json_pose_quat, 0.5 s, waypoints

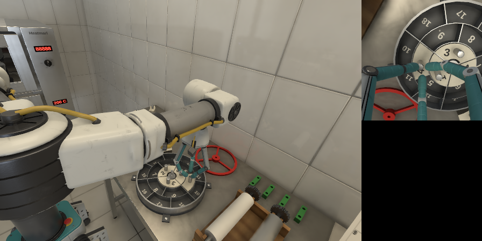R 383 -610 79, 2 1 -100, 6 100 1, 15, tips 0 -12 199, 11 7 200, -13 9 200. Base. Camera 6 -819 543, 70 50 -51, 61 -79 7
{"arm": {"position": [0.383, -0.610, 0.079], "rotation": [0.008, 0.030, 0.999, 0.006], "gripper": 0.015, "thumb": [0.000, -0.012, 0.199], "index": [0.011, 0.007, 0.200], "middle": [-0.013, 0.009, 0.200]}, "base": [0.000, 0.000, 0.000]}

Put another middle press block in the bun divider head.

{"arm": {"position": [0.408, -0.413, 0.092], "rotation": [0.005, -0.145, 0.989, 0.004], "gripper": 0.032, "thumb": [0.000, -0.022, 0.199], "index": [0.019, 0.011, 0.200], "middle": [-0.019, 0.011, 0.200]}}
